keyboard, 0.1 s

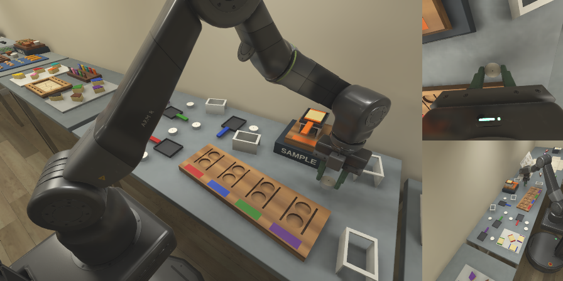R 298 457 378, 0 100 0, 73 0 -69, 37. Base. Camera 512, -3 62 78, 100 5 0

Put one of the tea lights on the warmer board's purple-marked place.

> a16 r4 s12 x2
